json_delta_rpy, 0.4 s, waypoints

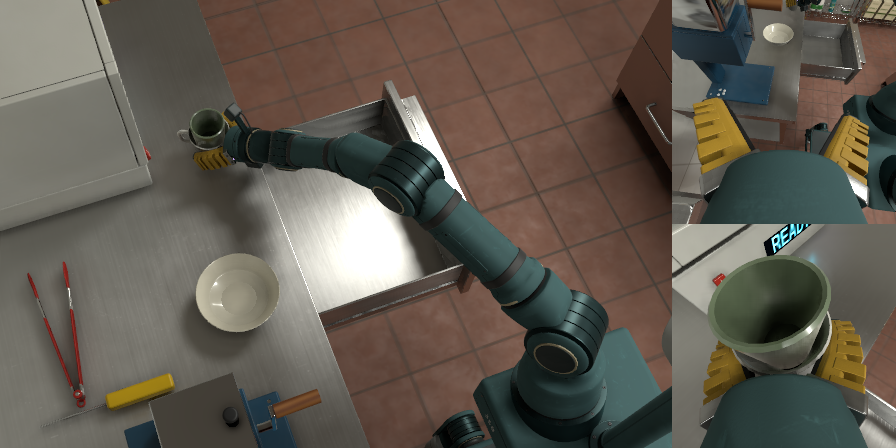R 482 -816 219, 62 -63 -47, -71 -70 0, 70. L 449 50 481, 8 -85 -52, -99 -3 -10, 87. Camera 607 106 1747, -17 -39 -90, -94 35 3

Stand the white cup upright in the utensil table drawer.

{"right": {"position": {"x": -1.4, "y": 0.3, "z": 11.0}, "grip": 0.69}, "left": {"position": {"x": -0.2, "y": 0.1, "z": 0.1}}}
